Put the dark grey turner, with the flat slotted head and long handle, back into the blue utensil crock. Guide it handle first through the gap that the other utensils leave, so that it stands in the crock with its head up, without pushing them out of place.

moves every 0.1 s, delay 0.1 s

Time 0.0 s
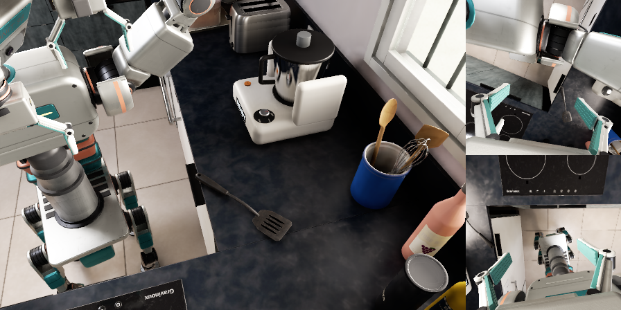C548 R396639375500600500411500455144e316596358 L419616438500600500589500545144e475596482

hold
L503502499500498500500
L507505497500494500495
L516511493500486500500
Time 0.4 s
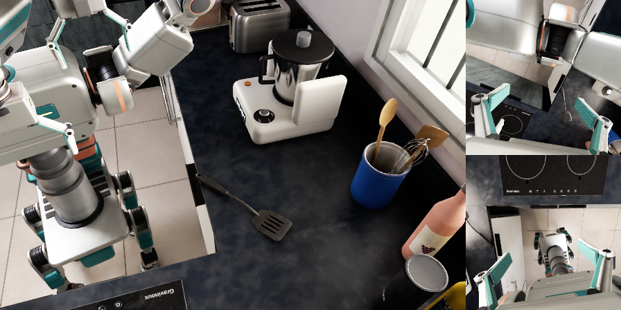C548 R396639375500600500411500455144e316596358 L419616438500600500589500545144e475597482

L526518489500476500490
L534524486500467500500
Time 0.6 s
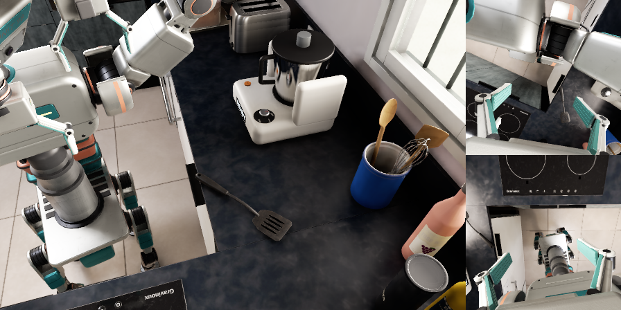C548 R396639375500600500411500455144e316596358 L420617438500600500588500548139e476598482

L540529484500461500490
L542531483500458500500
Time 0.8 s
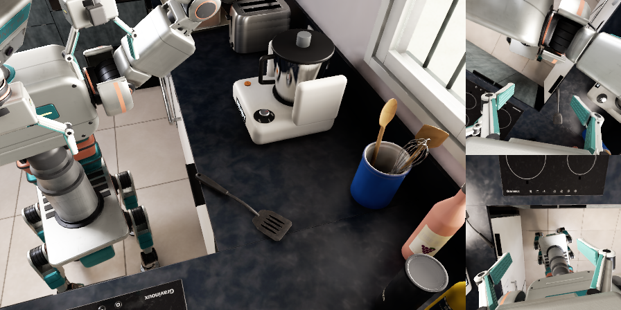C548 R396639375500600500411500455144e316596358 L426621435500600500577500564129e479601483

L543532483500456500489
L543532482500456500500
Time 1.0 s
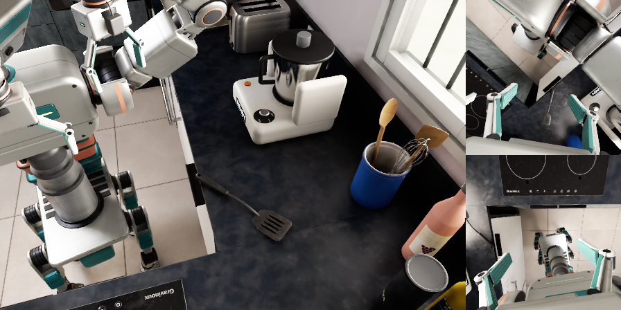C548 R396639375500600500411500455144e316596358 L433626432500600500560500580118e483606483

L544532482500456499490
L543532482501456500500
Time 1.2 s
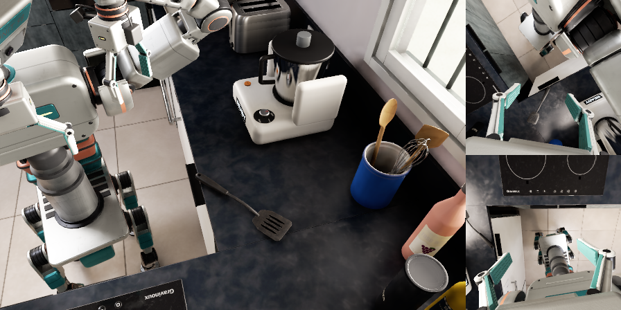C548 R396639375500600500411500455144e316596358 L440631429499600500538500592107e486610484

L543532483502456501489
L542533483504456502500
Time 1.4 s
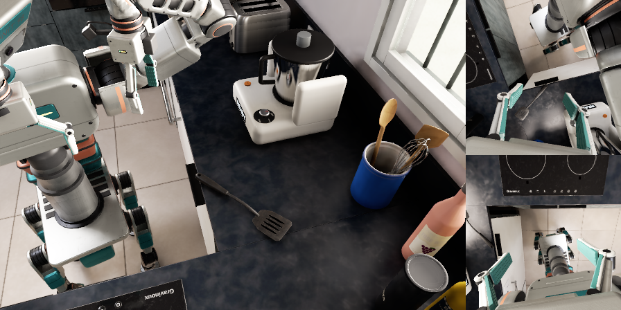C548 R396639375500600500411500455144e316596358 L445635427499600500521500598097e489615485

L542534484506457503490
L540534484508457504500e509520500
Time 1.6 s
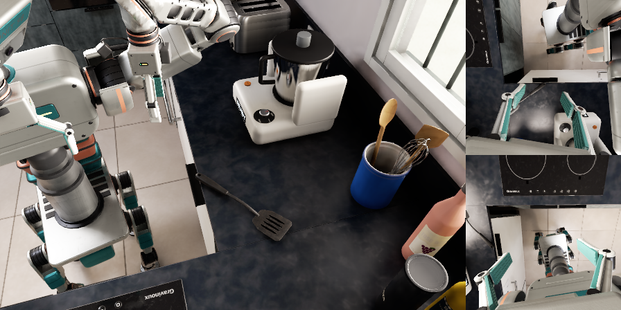C548 R396639375500600500411500455144e316596358 L454642424497600502490498599086e491620485

L540534484509457505490e507516501
L539533484510458505500e506514499
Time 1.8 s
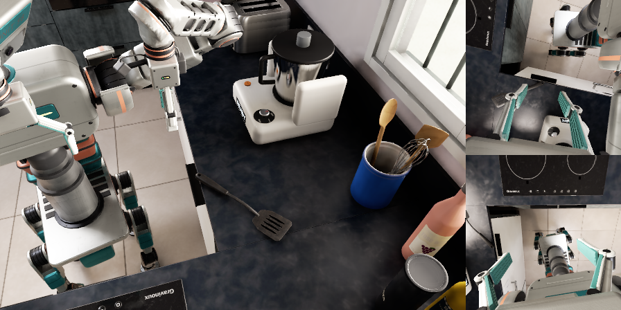C548 R396639375500600500411500455144e316596358 L461647421494600505466493594075e493623485

L539534484511458504490e505511496
L538535485513458503500e505510492
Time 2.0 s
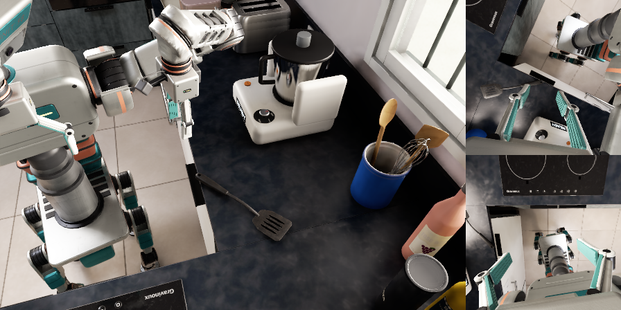C548 R396639375500600500411500455144e316596358 L467653418489599509445486582065e494625485

L538536485514458502493e504508490
L537536485515459502500
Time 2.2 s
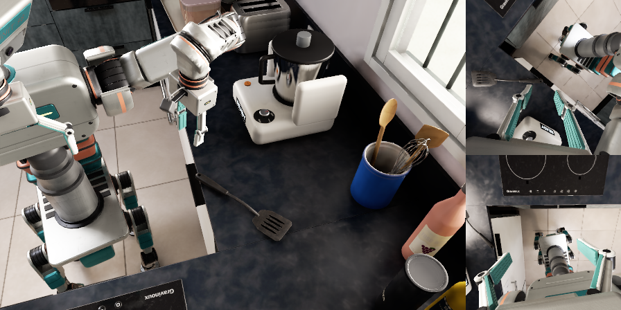C548 R396639375500600500411500455144e316596358 L473658416484598513428480566055e495627484

L537536485516460501500
L537537486517460500500
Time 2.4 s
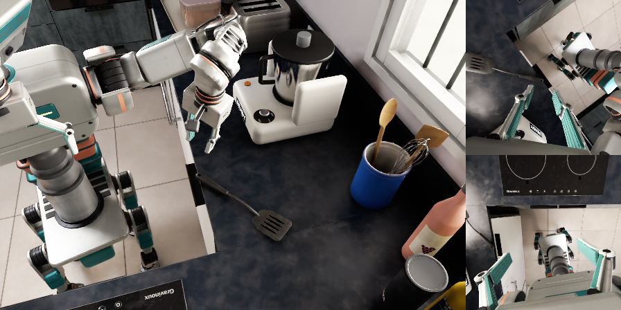C548 R396639375500600500411500455144e316596358 L479664413479596517415474545047e495628482

L536538486518460499500
L535539487519460498500
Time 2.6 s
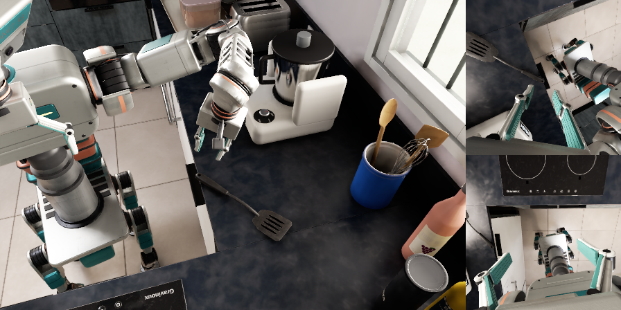C548 R396639375500600500411500455144e316596358 L484669411475595520409470528047e496630478

L533540487520461497500
L532541487522462497500
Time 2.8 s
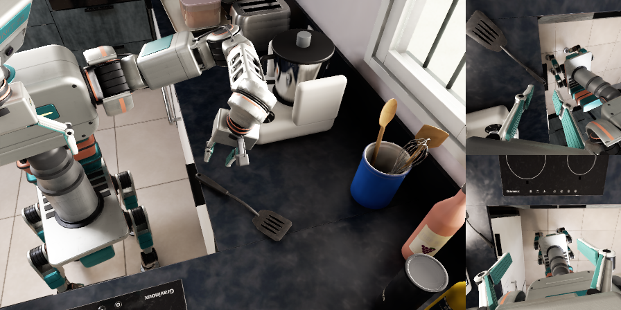C548 R396639375500600500411500455144e316596358 L491676408469592524405469497047e497632474

L531542487522463496500
L529544488523463495500
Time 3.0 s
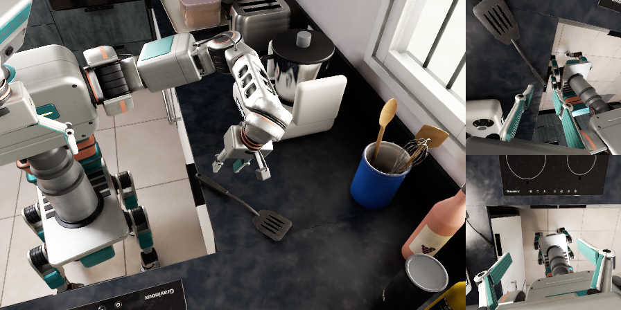C548 R396639375500600500411500455144e316596358 L496683406465589528408472473047e497634468

L527546489523464493500
L524549491521468492500
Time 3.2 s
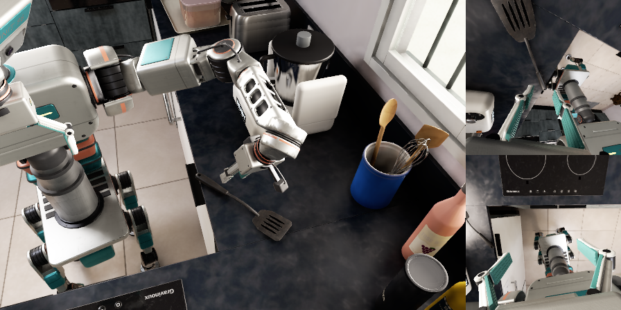C548 R396639375500600500411500455144e316596358 L501690404460586532416479451047e497637462

L520551492517474493500
L514546494511483494500
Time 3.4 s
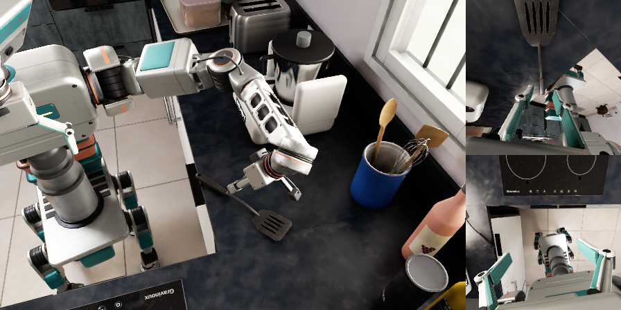C548 R396639375500600500411500455144e316596358 L505698403456583535427490433047e497640455

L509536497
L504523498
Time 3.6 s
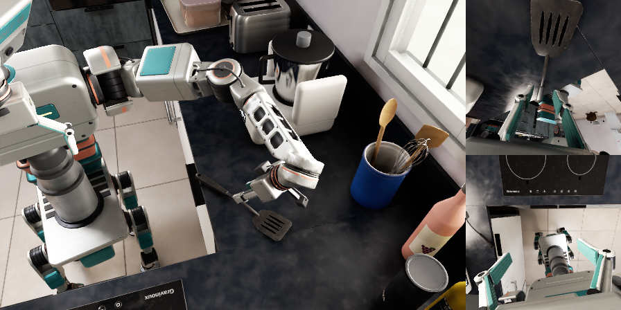C548 R396639375500600500411500455144e316596358 L508706401455581536435498424047e496645451

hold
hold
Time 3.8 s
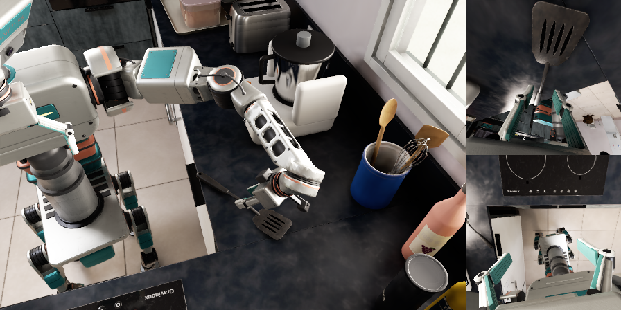C548 R396639375500600500411500455144e316596358 L509711401455581537437500422047e496648450

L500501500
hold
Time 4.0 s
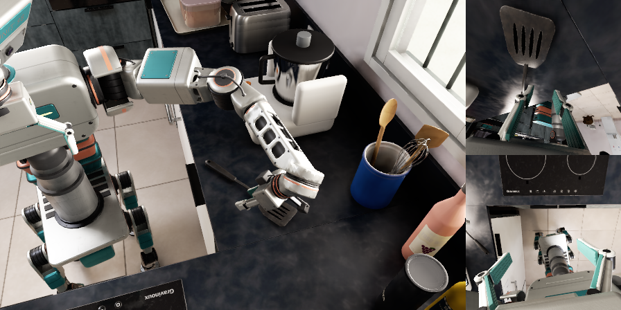C548 R396639375500600500411500455144e316596358 L509712401455582536437500422048e496649450

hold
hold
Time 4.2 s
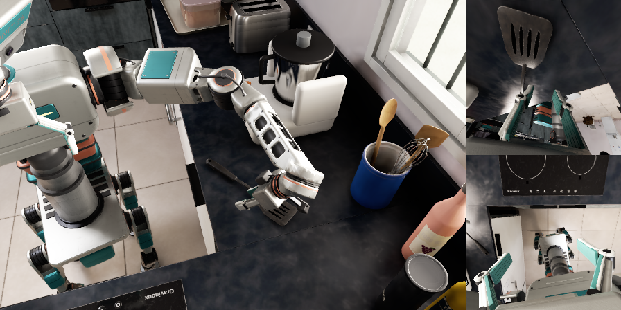C548 R396639375500600500411500455144e316596358 L509712401456582536437500422048e497649450

L503499506
L507498514
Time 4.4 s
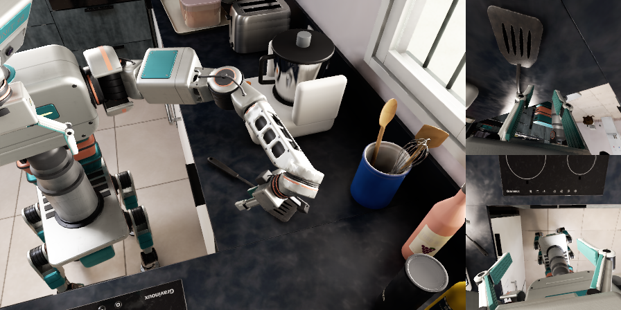C548 R396639375500600500411500455144e316596358 L509712401456582536437500422048e497649450

L511497523500501500500
L514497528500502500500
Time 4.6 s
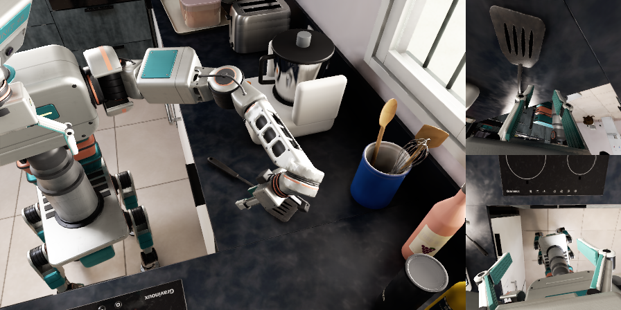C548 R396639375500600500411500455144e316596358 L510712402456582536437500422047e497649451

L515501531500503500500
L515507530
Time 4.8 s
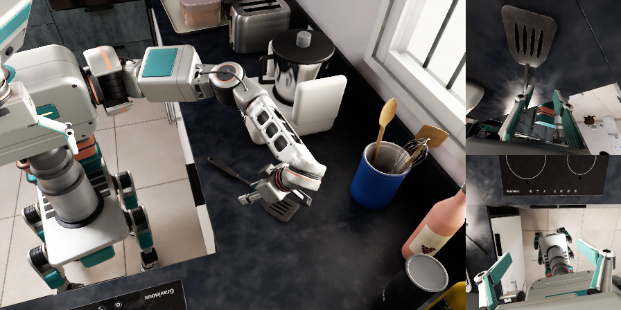C548 R396639375500600500411500455144e316596358 L512711407456582537436500423047e498648455

L512516524500502500500
L507523516
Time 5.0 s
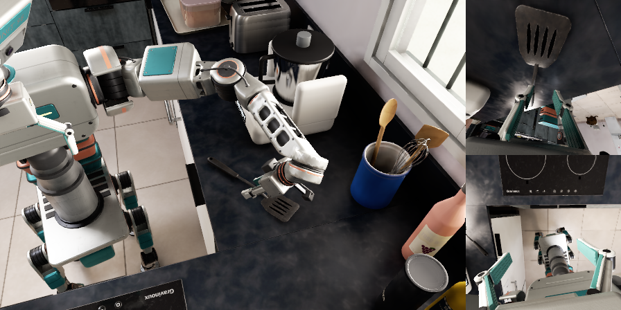C548 R396639375500600500411500455144e316596358 L515712412457582537435500424047e499648458

L503523508
L501518503
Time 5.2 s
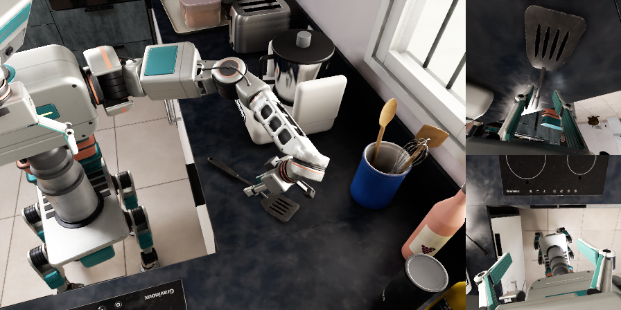C548 R396639375500600500411500455144e316596358 L516715415457582537435500424047e499649461

L501511501
hold
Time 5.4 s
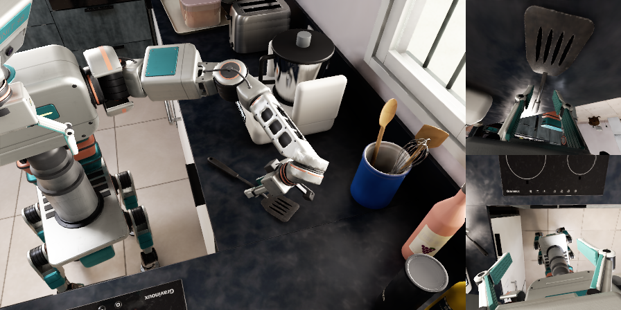C548 R396639375500600500411500455144e316596358 L517718416457582538434500425047e500651461

L500502500
L500500500500500500460
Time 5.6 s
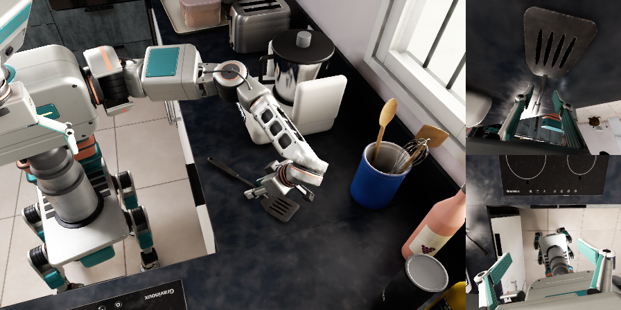C548 R396639375500600500411500455144e316596358 L517720416457582538434500425048e500652461

L500500500500500500460
L500500500500500500460
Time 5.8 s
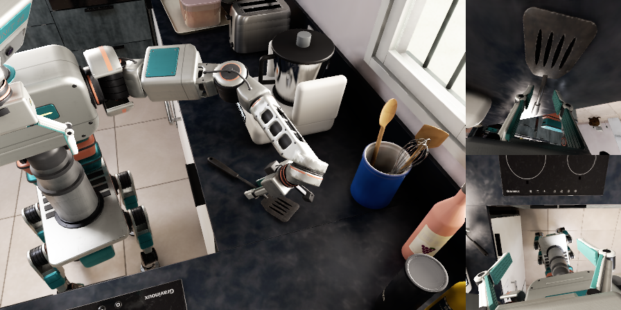C548 R396639375500600500411500455144e316596358 L517720416457582538434500425047e500652461

L500500500500500500468
hold
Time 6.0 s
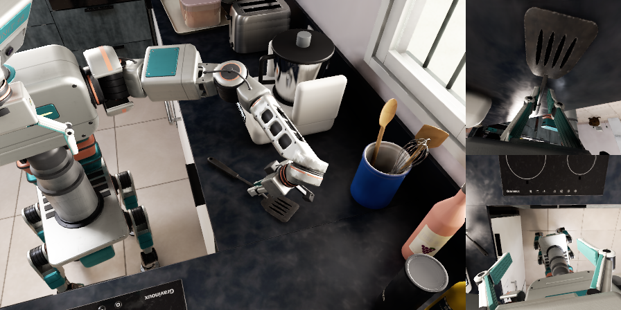C548 R396639375500600500411500455144e316596358 L517720416457582538434500425019e500652461

hold
hold
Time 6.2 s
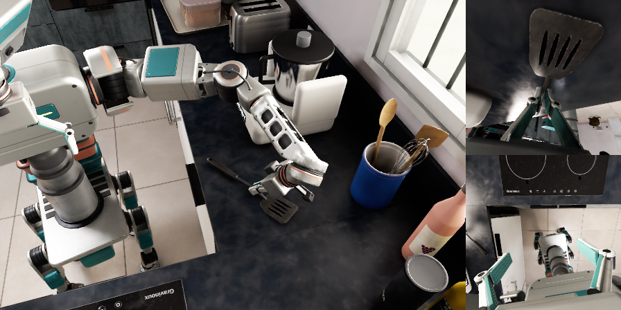C548 R396639375500600500411500455144e316596358 L517720416457582538434500425009e500652461

hold
L500491500
L500480500500500499500
L501462499499498495500
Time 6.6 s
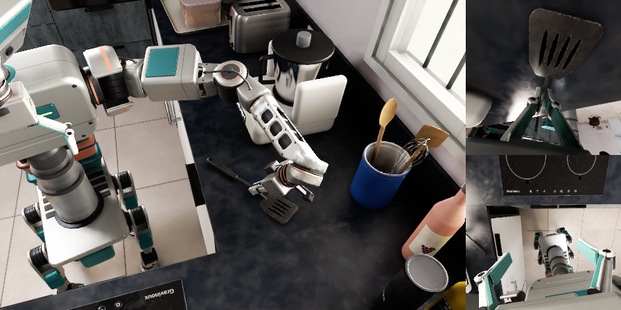C548 R396639375500600500411500455144e316596358 L517719416457582538434500425009e500652461

L503449499498496490500
L505442498497493485500
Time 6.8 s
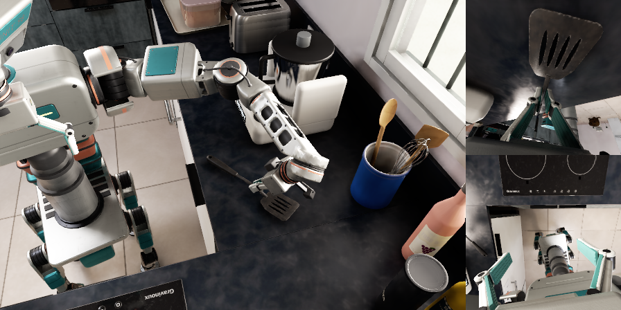C548 R396639375500600500411500455144e316596358 L517715416458583537435501424009e500649462

L507441498496491481500
L509442498496490479500
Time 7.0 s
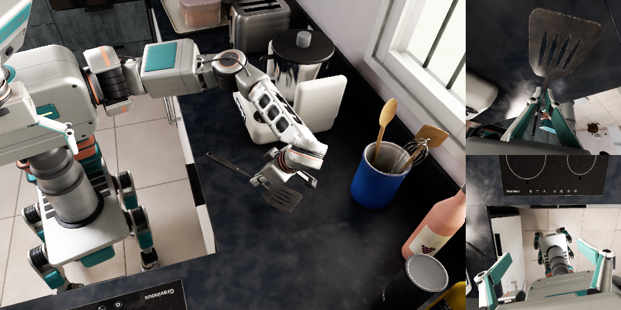C548 R396639375500600500411500455144e316596358 L518705416463587534437504422009e499644466

L510443498496489478500
L512443498496489478500
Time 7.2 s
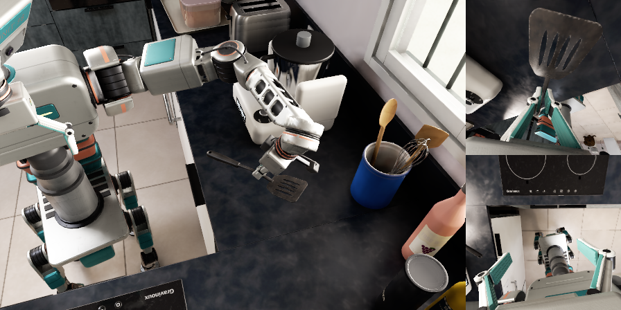C548 R396639375500600500411500455144e316596358 L519696415472591530443509419009e499640471

L514443497496489478500e490469515
L516444497495490478500
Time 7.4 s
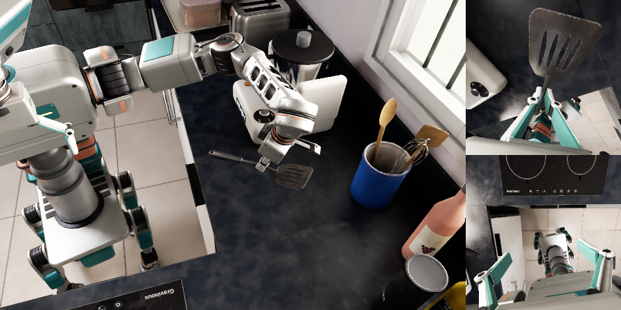C548 R396639375500600500411500455144e316596358 L521687415482595526449514415009e498636474

L518444496495490478500
L520445496496490477500
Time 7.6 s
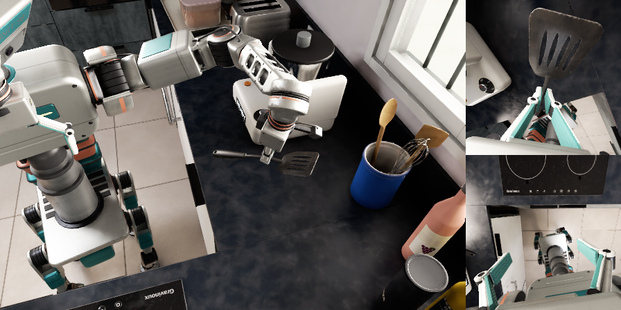C548 R396639375500600500411500455144e316596358 L523678414493597522457517412009e496631476

L522445496496489477500e487470502
L525446496496489477500e486470500
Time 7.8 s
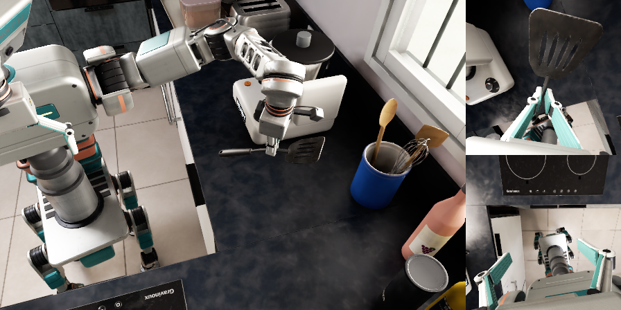C548 R396639375500600500411500455144e316596358 L526671414501598520462519409009e495626477

L526446497495489477500e488474498
L529448497495490477500e489478496
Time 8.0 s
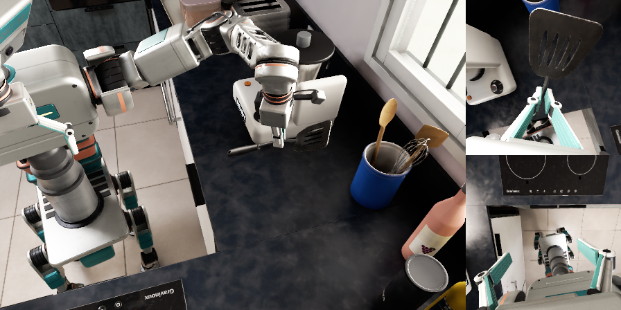C548 R396639375500600500411500455144e316596358 L530660413515597518473521406009e493622477

L531449497495490477500
L535451496496490477500
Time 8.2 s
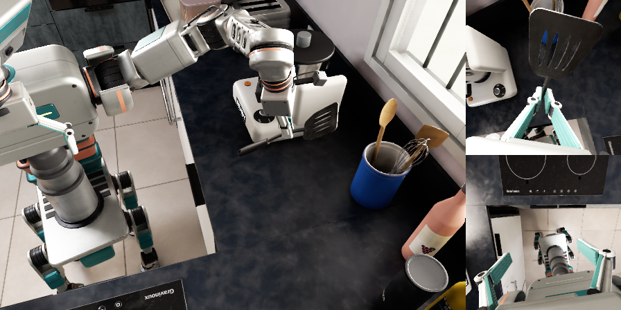C548 R396639375500600500411500455144e316596358 L535651413527595516481521404009e491618477

L537452497496489477500
L540455497495489477500
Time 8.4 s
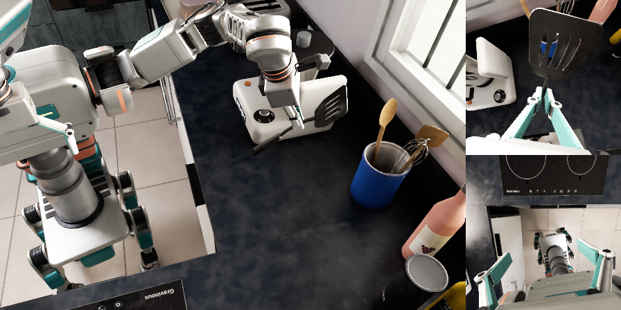C548 R396639375500600500411500455144e316596358 L540643412538591515489521403009e489615476

L543459498495490477500
L546463498495490477500
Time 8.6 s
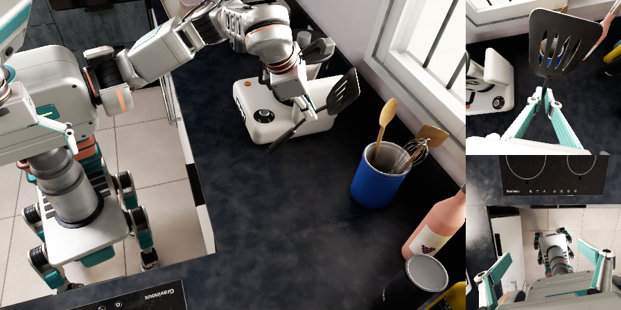C548 R396639375500600500411500455144e316596358 L547635412548586516498519402009e488613474

L549467499496490477500
L552472500495490477500e501502486
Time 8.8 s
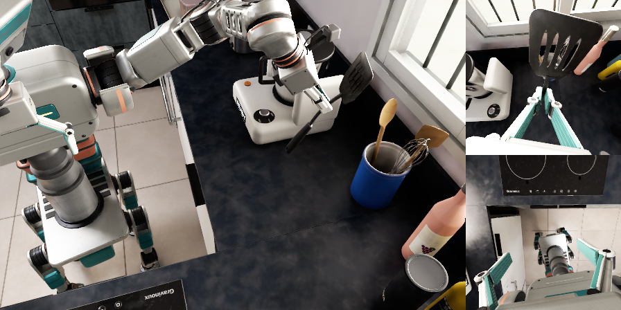C548 R396639375500600500411500455144e316596358 L554629411557580516506516401009e487612471

L555478501495490477500e503506486
L557485502495490477500e504509488
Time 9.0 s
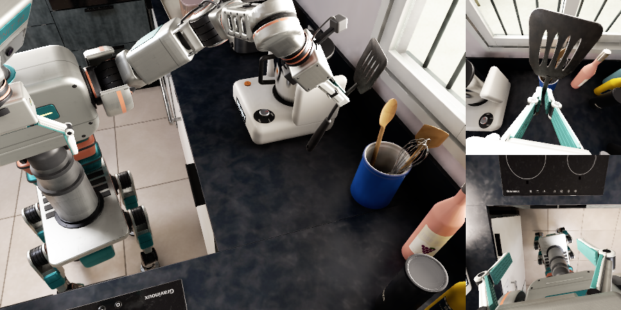C548 R396639375500600500411500455144e316596358 L562624411566573518514512402009e487612469

L555492503496491478500e505510488
L546497503497493483500
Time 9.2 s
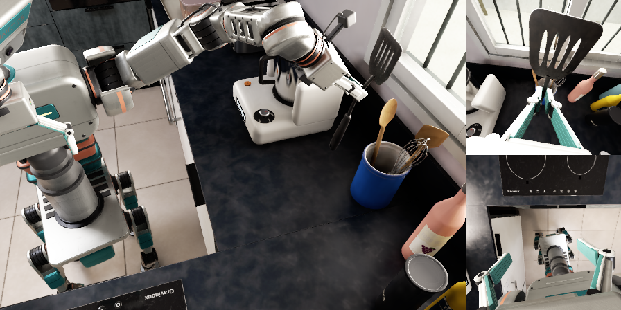C548 R396639375500600500411500455144e316596358 L571621411573565520521507402009e488613466

L535501503
L521502502499499495500
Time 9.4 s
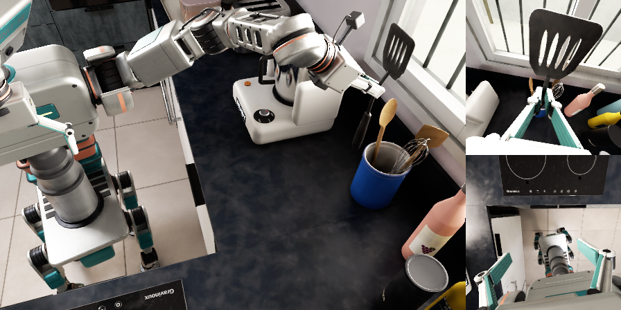C548 R396639375500600500411500455144e316596358 L580620412579557523526502404009e488615464

L510501501
L503501500500500499500
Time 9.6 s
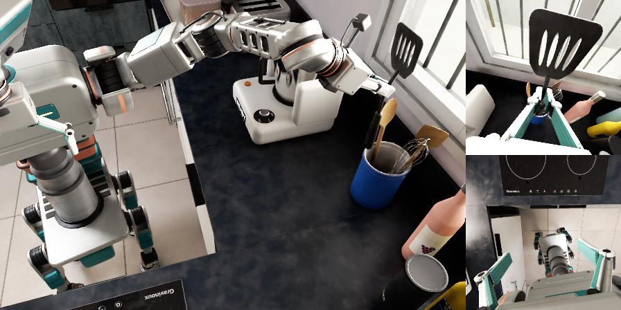C548 R396639375500600500411500455144e316596358 L584620412581554523528500404009e489616463

hold
hold
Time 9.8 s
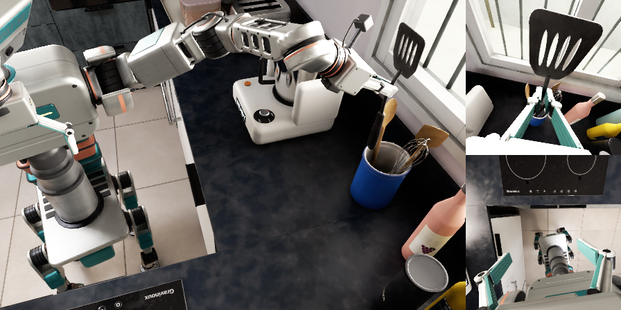C548 R396639375500600500411500455144e316596358 L585621412581554523527500404009e489617463

hold
L506501501
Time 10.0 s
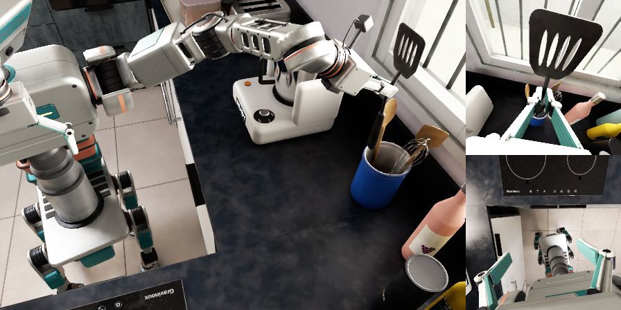C548 R396639375500600500411500455144e316596358 L585621412581553523528500404009e489617463

L513504502
L522514504500501500500
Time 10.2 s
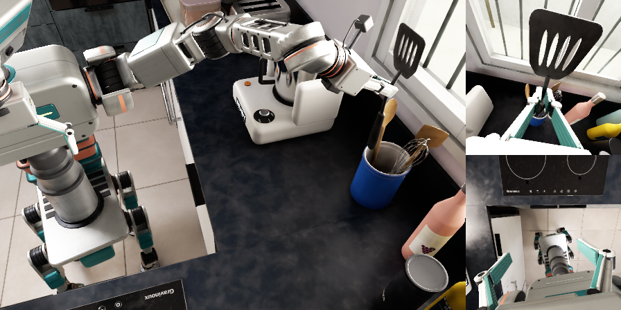C548 R396639375500600500411500455144e316596358 L585621412581554523528500404009e489617462

L525526504
L520539504
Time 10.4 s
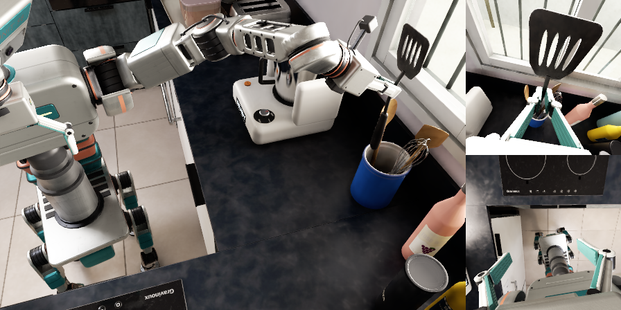C548 R396639375500600500411500455144e316596358 L587621412581554523528500404009e489618461

L511547503
L504551501
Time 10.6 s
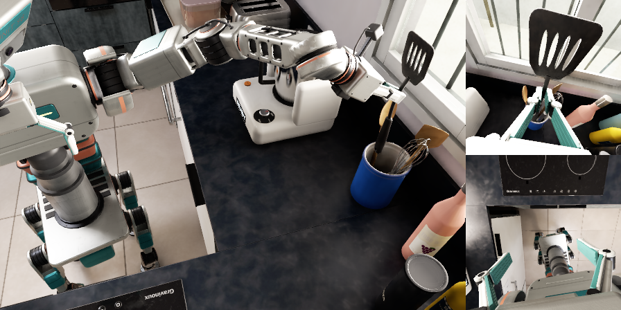C548 R396639375500600500411500455144e316596358 L592626413581554523527500404009e491621461

L500553501
L499554500
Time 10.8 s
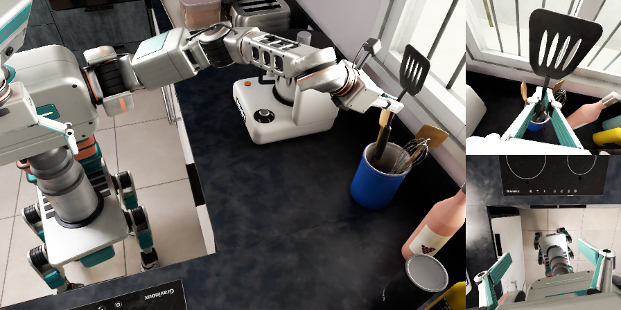C548 R396639375500600500411500455144e316596358 L593636413582553523527500404009e493625465

L499554500
L499554500
